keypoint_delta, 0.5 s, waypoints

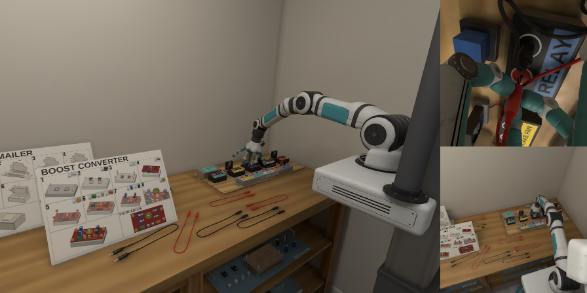R 201 513 1414, -20 98 9, -14 6 -99, 9, tips 0 -12 132, 104 -33 137, 7 11 133, -7 9 131, -103 -34 138. Base. Camera 570, 1 28 96, 100 -4 0

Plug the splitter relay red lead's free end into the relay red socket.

R502506501499500496500499505t500501499i503499497m499498499r500500501l500500500 B500501500
